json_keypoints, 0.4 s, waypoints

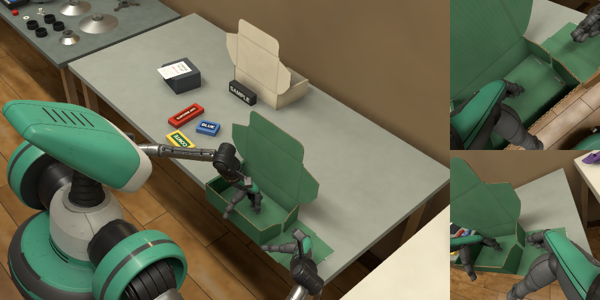R 495 -192 867, -6 87 -48, 98 -4 -19, 96, tips 15 -12 123, 22 106 124, 4 106 125, -13 107 122, -28 103 103. L 511 -16 817, -33 -8 -94, -93 16 32, 96, tips 15 12 123, 21 -105 124, 4 -107 125, -13 -107 121, -28 -104 102. Base. Camera -233 -795 2066, 48 56 -68, 76 -65 1
{"right": {"points": [502.5, -296.6, 925.1, 438.6, -189.6, 877.9, 552.4, -194.2, 856.0], "thumb": [15.2, -11.9, 123.1], "index": [21.5, 105.5, 124.2], "middle": [4.0, 106.4, 125.2], "ring": [-12.7, 106.8, 121.6], "little": [-27.6, 102.9, 103.0]}, "left": {"points": [550.7, -6.0, 930.0, 456.4, -6.6, 835.8, 564.7, -25.6, 798.9], "thumb": [15.3, 11.8, 122.7], "index": [21.1, -105.5, 124.3], "middle": [4.1, -106.5, 124.8], "ring": [-12.6, -107.0, 121.2], "little": [-28.0, -104.3, 102.1]}, "base": [0.0, 0.0, 0.000]}

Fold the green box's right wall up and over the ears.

{"right": {"points": [414.7, -337.5, 863.9, 378.0, -214.2, 829.5, 491.0, -236.6, 822.4], "thumb": [15.5, -11.9, 123.3], "index": [20.9, 104.2, 124.9], "middle": [4.6, 105.4, 125.2], "ring": [-13.0, 107.2, 121.8], "little": [-28.0, 104.8, 101.3]}, "left": {"points": [553.0, -3.8, 920.2, 455.9, -5.6, 828.9, 563.2, -24.1, 788.8], "thumb": [14.8, 12.0, 123.1], "index": [21.4, -105.5, 124.5], "middle": [4.1, -117.6, 123.8], "ring": [-12.6, -106.3, 122.1], "little": [-27.8, -104.5, 101.6]}, "base": [-0.2, 0.0, 0.000]}
